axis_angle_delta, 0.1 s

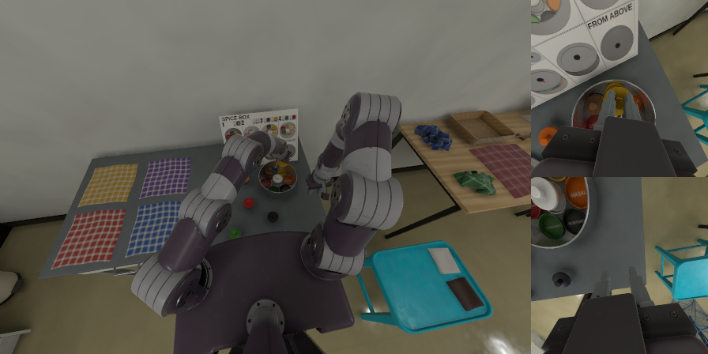R 339 -295 953, 1 0 -100, -1 -100 0, 34. L 548 -200 946, 35 -27 -90, -62 -78 -1, 18. Base. Head -10 58. Camera 11 -15 1674, 52 -9 -85, -17 -99 0

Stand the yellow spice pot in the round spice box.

right position: 0.0 0.0 0.0
left position: 0.0 -0.1 -2.1; rotation: -1.00 -0.03 0.08 0.4; gripper: 1.1
base: 0.0 0.0 0.0
